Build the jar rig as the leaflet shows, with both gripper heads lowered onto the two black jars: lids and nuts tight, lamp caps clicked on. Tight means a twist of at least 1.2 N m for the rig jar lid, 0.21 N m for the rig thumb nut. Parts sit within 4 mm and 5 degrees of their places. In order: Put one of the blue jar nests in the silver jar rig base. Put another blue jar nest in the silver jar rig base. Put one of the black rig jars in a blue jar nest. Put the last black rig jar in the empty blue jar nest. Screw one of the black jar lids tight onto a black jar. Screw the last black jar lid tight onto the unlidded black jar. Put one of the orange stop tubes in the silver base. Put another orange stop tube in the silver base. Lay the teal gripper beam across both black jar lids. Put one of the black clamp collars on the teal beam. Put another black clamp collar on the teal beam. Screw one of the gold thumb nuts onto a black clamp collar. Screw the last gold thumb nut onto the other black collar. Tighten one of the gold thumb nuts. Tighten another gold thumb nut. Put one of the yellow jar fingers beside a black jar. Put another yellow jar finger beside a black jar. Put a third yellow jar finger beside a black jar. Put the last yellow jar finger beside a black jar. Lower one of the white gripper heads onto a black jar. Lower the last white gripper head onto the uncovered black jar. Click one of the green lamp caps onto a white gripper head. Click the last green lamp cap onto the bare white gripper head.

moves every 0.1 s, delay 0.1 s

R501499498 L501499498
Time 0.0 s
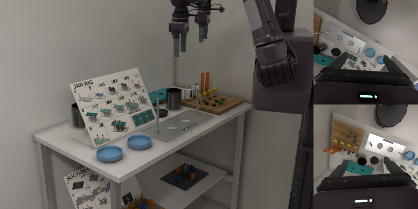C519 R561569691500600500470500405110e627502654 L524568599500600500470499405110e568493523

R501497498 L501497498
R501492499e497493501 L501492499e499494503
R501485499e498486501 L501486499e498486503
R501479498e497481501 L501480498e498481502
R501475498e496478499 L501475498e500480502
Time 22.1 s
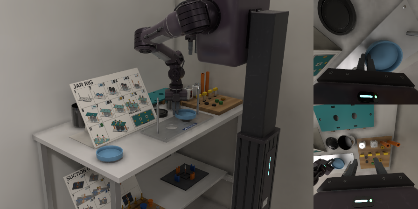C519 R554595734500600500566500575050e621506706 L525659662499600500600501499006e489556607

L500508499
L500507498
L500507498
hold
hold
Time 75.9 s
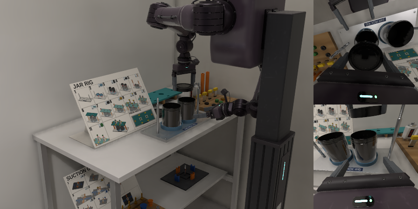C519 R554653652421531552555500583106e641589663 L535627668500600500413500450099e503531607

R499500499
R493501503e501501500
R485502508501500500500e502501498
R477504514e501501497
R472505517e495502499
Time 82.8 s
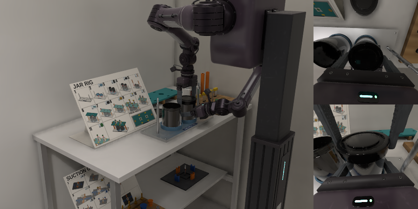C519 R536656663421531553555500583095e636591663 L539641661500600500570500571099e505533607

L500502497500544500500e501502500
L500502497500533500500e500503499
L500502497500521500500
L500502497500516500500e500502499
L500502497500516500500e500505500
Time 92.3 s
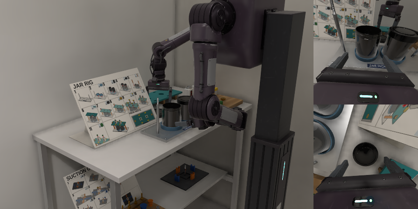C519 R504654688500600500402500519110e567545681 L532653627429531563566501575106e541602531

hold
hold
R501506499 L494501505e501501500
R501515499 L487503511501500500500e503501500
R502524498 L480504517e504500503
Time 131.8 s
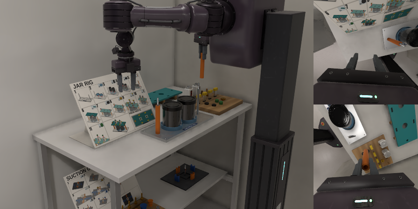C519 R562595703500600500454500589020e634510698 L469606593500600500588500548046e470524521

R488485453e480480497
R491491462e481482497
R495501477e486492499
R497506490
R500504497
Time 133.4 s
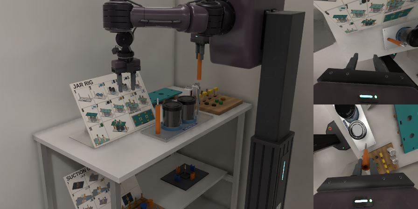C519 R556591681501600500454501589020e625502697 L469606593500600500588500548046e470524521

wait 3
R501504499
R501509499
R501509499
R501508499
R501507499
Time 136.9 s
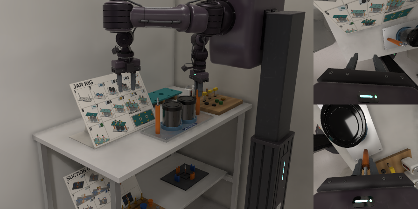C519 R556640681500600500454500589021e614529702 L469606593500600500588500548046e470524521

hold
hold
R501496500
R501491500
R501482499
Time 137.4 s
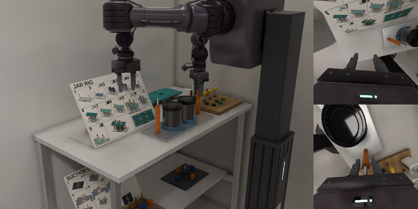C519 R556639681500600500454500589034e614529702 L469606593500600500588500548046e470524521

R501471499
R501464499
R501462499
R501468499
R501478500
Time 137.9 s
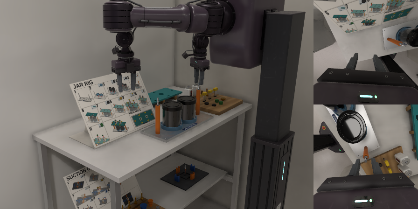C519 R556622681500600500454500589034e620522702 L469606593500600500588500548046e470524521

R501488500
hold
hold
hold
B502500500
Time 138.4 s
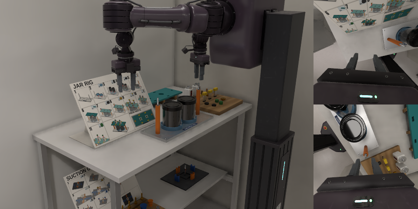C519 R556617681500600500454500589034e621520702 L469606593500600500588500548046e470524521

B510499500
B520499500
B530498500
B537498500
L499501502500500500500 B541497501
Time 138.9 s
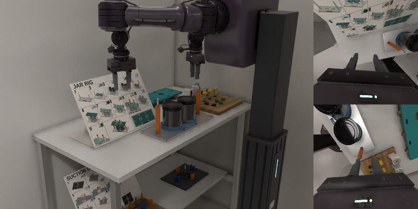C519 R551617686500600500454500589034e615520707 L464606598500600500588500548046e465524527

B542497501
B540498500
B535498500
B527498500
R503498498 L502498497 B518499500
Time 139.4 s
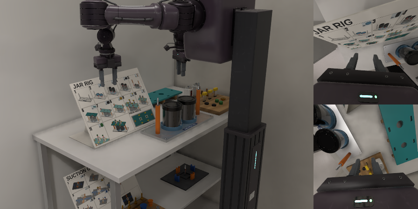C519 R533618704500600500454500589034e600520723 L446606616500600500588500548046e449524542

B509500500
hold
hold
hold
hold
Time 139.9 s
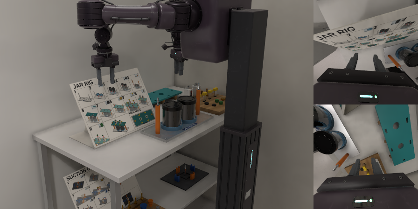C519 R532617705500600500454500589034e596520726 L444605617500600500588500548046e446524545

hold
R496504505500504500540
R492508510500510500540
R485514518500517500540
R479520525500524500540
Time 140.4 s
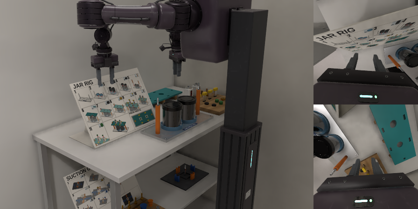C519 R528620709501600500464500593036e594521727 L444606618500600500588500548046e446524545

R475524529500528500540 L501499499
R473525531500529501540
R473525532501529501535
R474525532501529501500
R474525531501529500500
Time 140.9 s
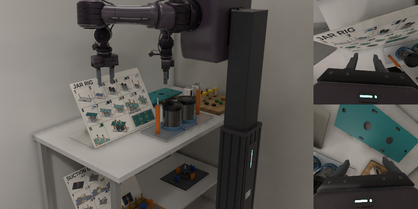C519 R514634727501600499517500599107e581529726 L444606618500600500588500548046e446524545

R473525531501529500500
R474524530501528501500
R477523528500526501500
R485519518500517501500
R494514507501507501500
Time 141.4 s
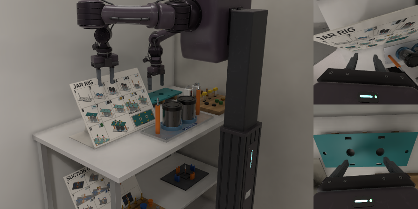C519 R500648743500600499564501577108e562541720 L444606617500600500588500548046e446524545

R500507501
R502501500
hold
hold
hold
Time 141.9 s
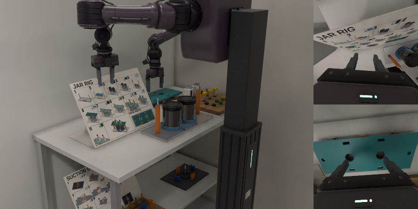C519 R499651744500600500566500575108e559544717 L444606617500600500588500548046e446524545

R501507498
R501516498
R501524497
R501527498
R501524498
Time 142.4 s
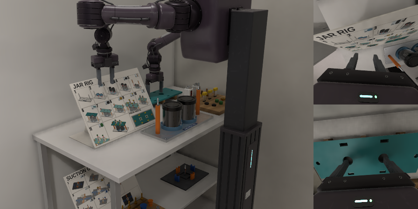C519 R499659744500600500566500575108e556549715 L444606617500600500588500548046e446524545

R502517499
R502508499
hold
hold
hold
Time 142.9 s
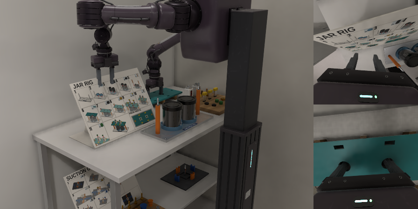C519 R499666743500600500566500575108e552555710 L444606617500600500588500548046e446524545

hold
R503499499
hold
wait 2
R503498499500500500468
hold
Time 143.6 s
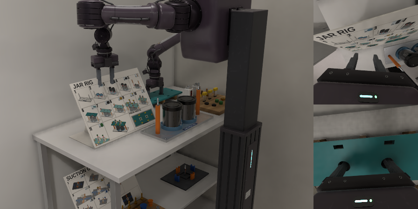C519 R499666744500600500566500575108e553554710 L444606617500600500588500548046e446524545

hold
hold
hold
R502499499
hold
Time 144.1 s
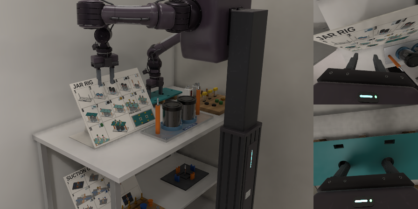C519 R499666744500600500566500575092e553554710 L444606617500600500588500548046e446524545

hold
R502494499
R502486498
R505473496
R512460490500501500500e524471523
R520454481
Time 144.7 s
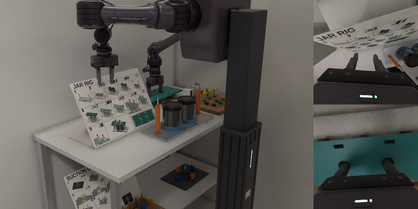C519 R499663743500600500566500575092e557550715 L443606618500600500588500548046e446524545

R529459472
R533466468
R534470467
R533471467
R533471467
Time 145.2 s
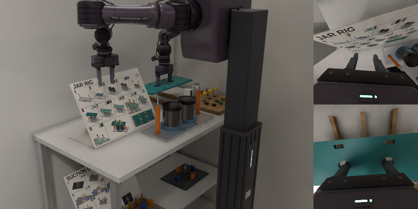C519 R515641729500600501567500575092e580537725 L444606617500600500588500548046e446524545

R532471465e529486503
R531472462
R527474458
R521477454
R515481450e493492500
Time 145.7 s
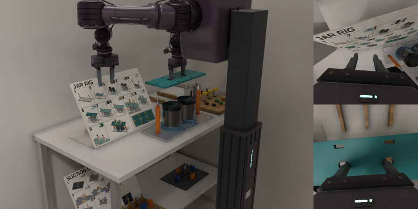C519 R531627709500600500567500574092e597531727 L444606618500600500588500548046e446524545

R508485448e477484501
R502488447e464483499
R498492445e455489497
R496494445e445491491
R493494445e442493487
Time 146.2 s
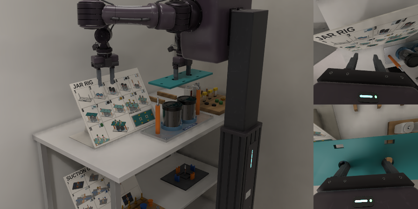C519 R534620681500600500567500574092e584525726 L444606617500600500588500548046e446524545

R494495446e442498481
R494495447e441492473
R495499458e454492476
R498506476e475501485
R500507490
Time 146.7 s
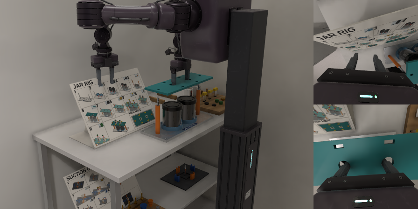C519 R530619653500600501567499575092e552521716 L444606617500600500588500548046e446524545

hold
hold
hold
hold
R501498499
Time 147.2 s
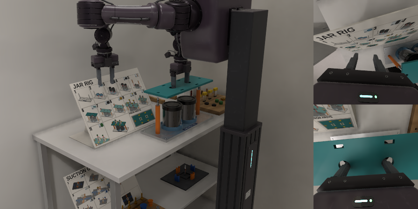C519 R529621650500600500566500575092e550523714 L444606618500600500588500548046e446524545

hold
R501499500
hold
hold
hold
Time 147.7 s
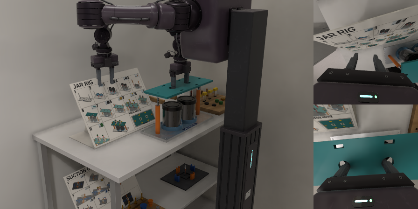C519 R529622650500600500566500575092e550523714 L444606617500600500588500548046e446524545

hold
hold
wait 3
R501501501
R501505501
R502506500
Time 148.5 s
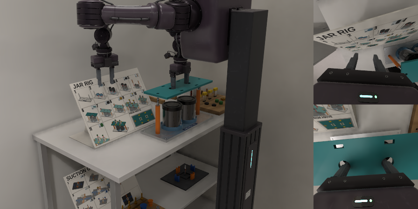C519 R529623650500600500566500575092e550523714 L444606617500600500588500548046e446524545

R502505500
R501504500
R501503500
hold
hold
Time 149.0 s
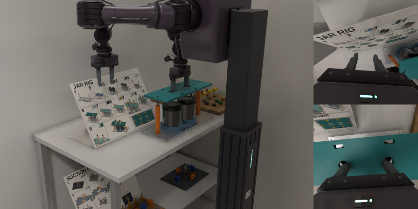C519 R529626651500600500566500575092e549526714 L444606617500600500588500548046e446524545

hold
hold
hold
R502497500
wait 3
R502503500
R502508500
R502511500
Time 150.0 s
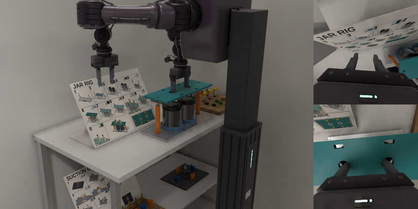C519 R529628651500600500566500575092e549527714 L444606617500600500588500548046e446524545

R502512500
R501510500
R501507500
R502504501
hold
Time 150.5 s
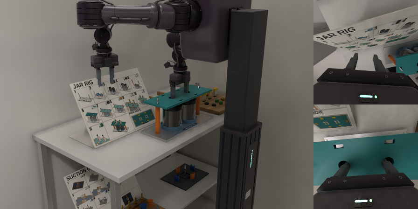C519 R529634651500600500566500575092e549532713 L444606617500600500588500548046e446524545

hold
R501497500500500500500
hold
hold
hold
R502500500500500500514
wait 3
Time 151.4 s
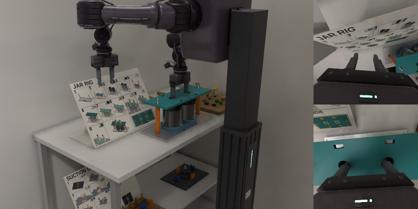C519 R529634651500600500566500575092e549532713 L444606617500600500588500548046e446524545

hold
hold
R501497500
R501492500
R502486500
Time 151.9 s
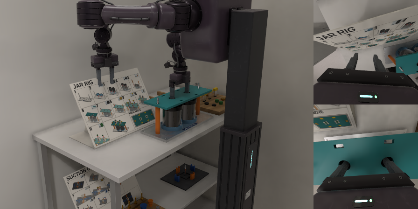C519 R529634651500600500566500575106e549532713 L444606617500600500588500548046e446524545

R502477500
R501473500
R501479501
R502487501
hold
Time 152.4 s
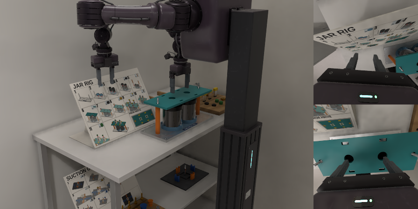C519 R529623651500600500566500575106e550525714 L444606617500600500588500548046e446524545

hold
R501500500
hold
B497500500
B487500500
B472500500
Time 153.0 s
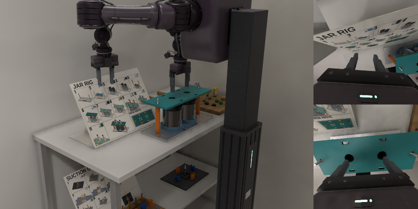C519 R529622651500600500566500575106e551524714 L444606617500600500588500548046e446524545

B458499500
B450499500
R505498497 B449499501
B455499500
B468500500
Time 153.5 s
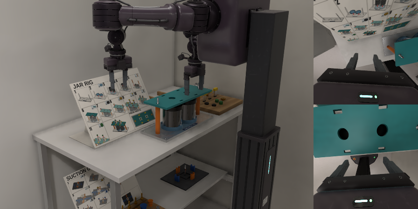C519 R547621635500600500566500575106e567524700 L462605602499600501588500548046e463524530

B485500500
R495501505500500499500
hold
R500500501
hold
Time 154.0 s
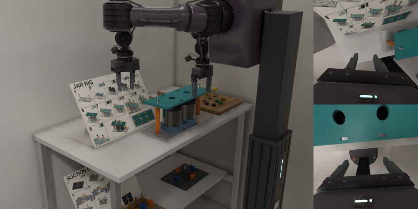C519 R552622631501600500566499575106e574524694 L467606597500600500588500548046e469524525

hold
hold
hold
hold
hold
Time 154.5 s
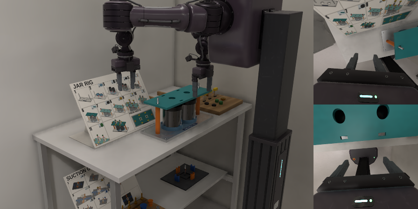C519 R553622630500600500566499575106e574524694 L468605596500600500588500548046e470524525

R504499508500501500460
R509499517500501500460
R515498532500502501460
R519498544500503501460
R520498550500503500460
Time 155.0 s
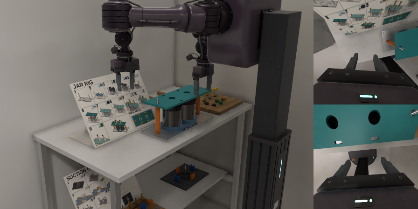C519 R556621638500600500567499574086e583523699 L467606597500600500588500548046e470524525

R519498551500503500471
R519498551500503500500e564494508
R520498551500503500500
R520499550500503500500
R520502550501503500500
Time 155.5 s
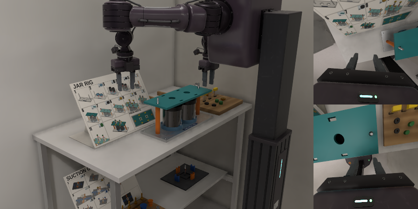C519 R566620667500600499572500570042e620520706 L468606597500600500588500548046e470524525

R519507550501504500500
R519512549500504500500
R518518547500503500500
R517523545501502500500e515512496
R515531539501502500500e505512499
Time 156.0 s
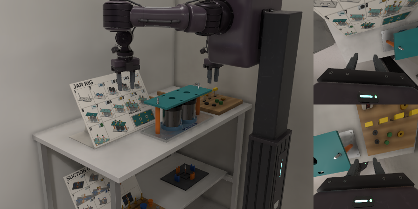C519 R577626694500600499576501565042e644525701 L468606597500600500588500548046e470524525

R512539531501502500500e495512502 Le499501502
R507545519e486517504
R503546507501501500500e482517506
R501537500e481512506
R500523499e486507504
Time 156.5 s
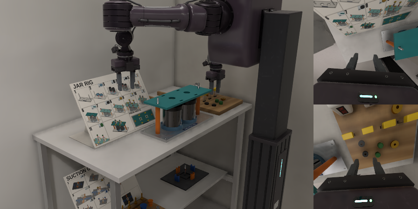C519 R583648709500600500578500563042e641533702 L468606597500600500588500548046e470524525

R499510498e492504502
R500502498e496502501
Re499502500
hold
hold
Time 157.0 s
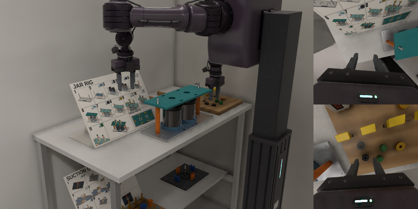C519 R583655709500600500578500563042e638535703 L468606597500600500588500548046e470524525

hold
hold
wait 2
R500499498
hold
hold
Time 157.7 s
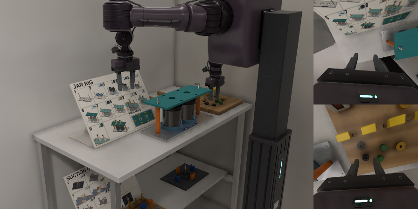C519 R582655708500600500578500562042e638535703 L468606597500600500588500548046e470524525

hold
R501503499
R501508498
R501514498
R501518498
R501515498
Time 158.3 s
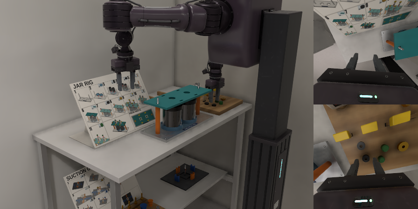C519 R582658708500600500578500562042e636537703 L468606597500600500588500548046e470524525

R500509499
R501504499
R501501499
hold
hold
